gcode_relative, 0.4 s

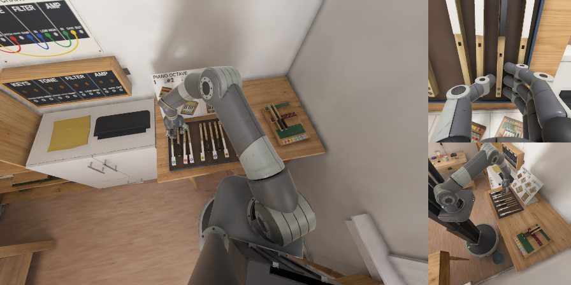R 433 526 31, -2 5 -100, -39 92 5, 15, tips 0 -20 176, 30 18 178, 0 18 178, -30 19 178. Base. Camera 0 172 918, 42 11 -90, 25 -97 0

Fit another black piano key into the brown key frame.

G91 G1 X0.0 Y0.0 Z0.0 A0.0 B0.0 C0.0 S5.4
M100 (thumb) 0.0 5.3 -0.1
M100 (index) 0.0 -5.8 -0.3
M100 (middle) 0.0 -5.2 0.0
M100 (ring) 0.0 -4.6 0.0
